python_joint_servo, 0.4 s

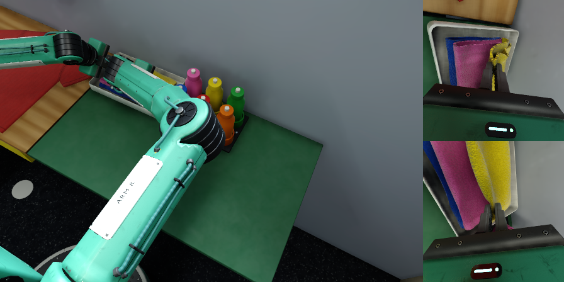R joints 96 6 -115 78 -117 58 -4, 741 44 79, 58 2 -81, 82 0 58, 7. L joints 72 40 -79 94 46 -68 -32, 744 216 82, 59 0 -81, 81 0 59, 6. Torso joints 593. Base. Camera 223 -423 841, 47 21 -86, 47 -88 4
right.servo_j([1.676, 0.102, -2.005, 1.353, -2.041, 1.020, -0.068])
right.gripper.move(0.007)
left.servo_j([1.255, 0.706, -1.378, 1.636, 0.806, -1.193, -0.563])
left.gripper.move(0.006)
torso.move(0.593)
base.move(0.000, 0.000, 0.000)

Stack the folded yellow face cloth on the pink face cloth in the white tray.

right.servo_j([1.658, 0.112, -2.023, 1.418, -2.096, 1.031, 0.009])
left.servo_j([1.213, 0.736, -1.388, 1.702, 0.759, -1.191, -0.512])
left.gripper.move(0.004)
